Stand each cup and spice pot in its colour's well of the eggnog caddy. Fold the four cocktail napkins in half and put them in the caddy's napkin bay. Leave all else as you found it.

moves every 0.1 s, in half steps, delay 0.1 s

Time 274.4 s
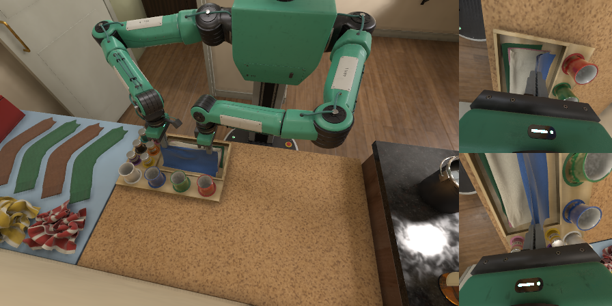C558 R430682371498599489482489402002e381616455 L475682363498599489481489403002e565616341

R500502504496502502500 L506502504494500501500
R501506511493502503500 L506506508491500500500
R503512514488502503500 L506512513487500502500
R502518519483502506500 L507516514484502503500
R502520523478504506500 L509520518479502503500
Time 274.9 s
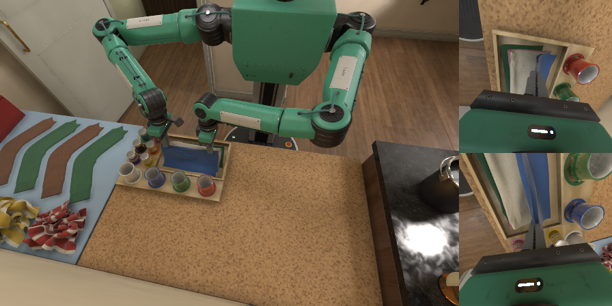C558 R430685373497598482481482404002e381615459 L476684365496598481480481404002e563615341

R503524525477504507500 L507524519478502504500
R502526523477502507500 L508526521476502505500
R502526523477502507500 L508526521476500505500
R502524521477502507500 L507524519476500505500
R502520519479502508500 L507520514479502503500
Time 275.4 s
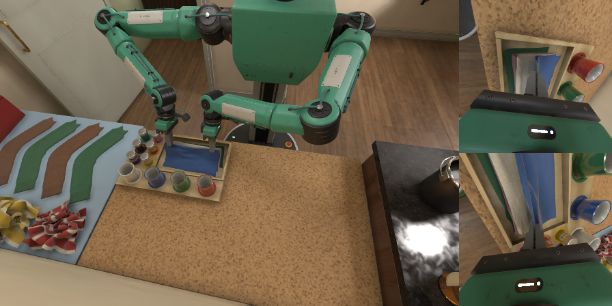C558 R432692379492592461480461410002e382611469 L477692370491592461480460411002e558615344

R503514514485502505500 L507516510485502501500
R503510510490502503500 L507512505489500501500
R502506508495500503500 L504508505494500501500
R500500504496500502500
R499498503
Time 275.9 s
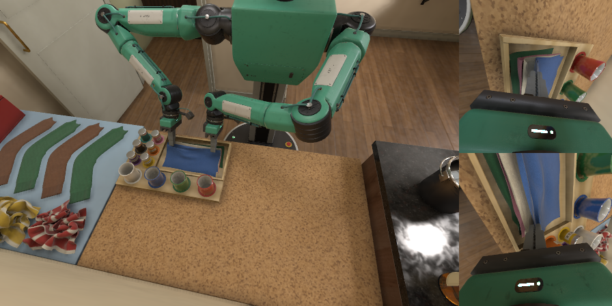C558 R432696382490587452480451415002e382610472 L477696372489587452480450415002e554616346

hold
hold
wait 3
R498496501501502502526 L504498500498500501526
hold
R501498502
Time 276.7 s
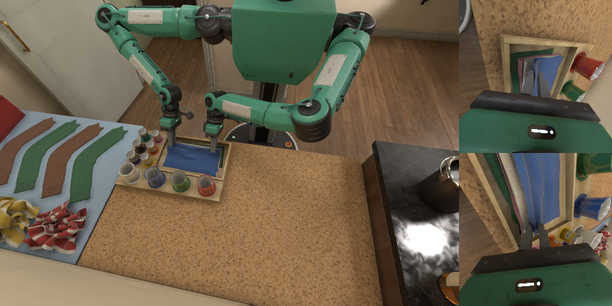C558 R432696382489587452480451415025e382610472 L477696372488587451480450416020e554617346

hold
hold
hold
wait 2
R503496501 L503494501502500499500
R502494504 L503492505504500498500
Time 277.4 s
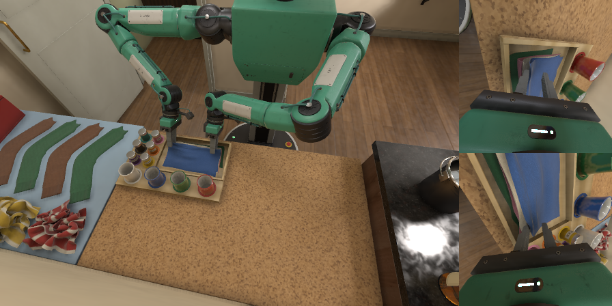C558 R432696382489587452480451415028e382610472 L477696372489587451480450416028e554616346

R503490505504500500500 L503486507506500499500
R504486509506500499500 L503480512508500498500
R505482511508500498500 L504478513510500497500
R505480511508500498500 L504478513513500498500
R505480511508500498500 L505478511511500499500
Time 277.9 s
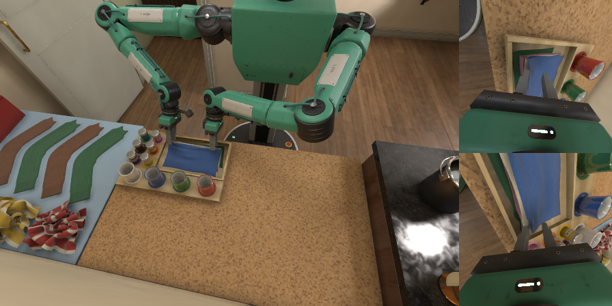C558 R432693384489590457480455413028e382608473 L478691374490590458479457412028e555615345

R504482509510500497500 L506480508508498498500
R503484507508500498500 L503476507510498497500
R503484507506500499500 L503468505512498497500
R503480505506500499500 L503454505516498497500
R504476503508500498500 L505444506521498497500
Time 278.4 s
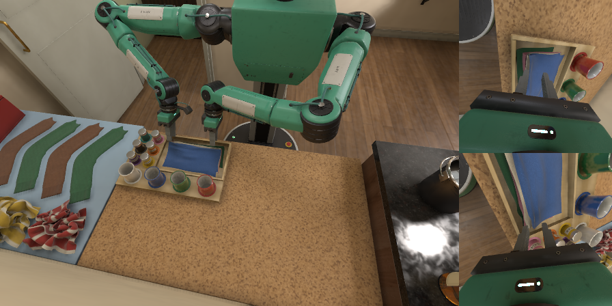C558 R433689386491593464479463410028e383607474 L478684376493594468479467408028e558614344

R504468505512500497500 L515438504524498495500
R504460505516498497500 L526434503526498494500
R502454508518498496500 L541434502524498495500
R499450512518498496500 L556440502522498496500
R494446519520498495500 L570452497518498496500
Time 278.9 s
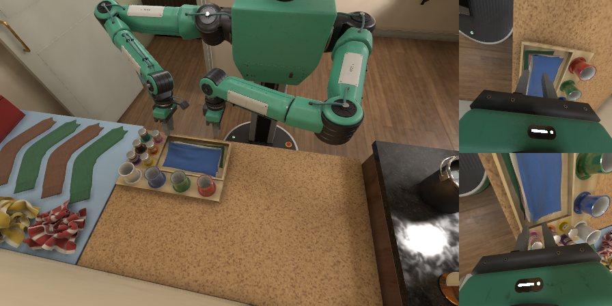C558 R433679387494597476479476405028e383607474 L485667377498599490480490403028e567610340

R489444523522498494540 L577464494513498496540
R482448531520500495540 L579476493507500497540
R474452537518500496540e505490529 L581488492504500498540
R468458540514498497540e509492536 L581494492502500499540
R470466539513498498534 L576498492502500499537
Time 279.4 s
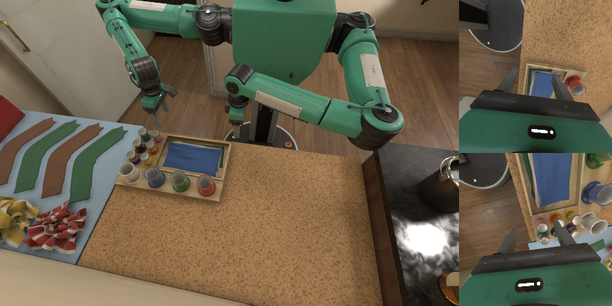C558 R428666394499600493480493402076e384604479 L504660375500600499481499402073e587608334

R473476535509500500500 L565500493
R479486526506500499500 L553500494
R486492516 L536498496
R492496511 L521498498
hold
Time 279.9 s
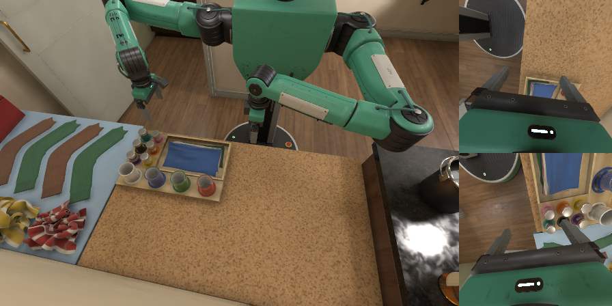C558 R421660402500600500481500402110e386601488 L520660373500600500481500402110e603609332

L504498500
hold
hold
hold
hold
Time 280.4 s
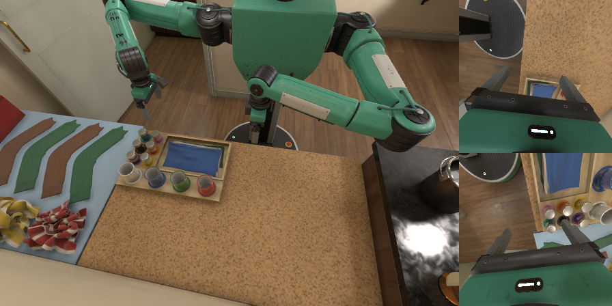C558 R420661402500600500480500402110e387601488 L521660373501600500481500402110e604609332

hold
hold
hold
hold
hold
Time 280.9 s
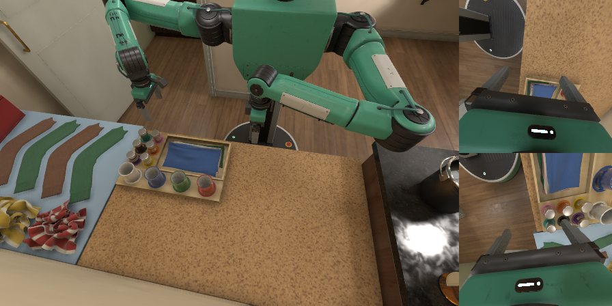C558 R420661402500600500480500402110e387601488 L521660373501600500481500402110e604609332

done
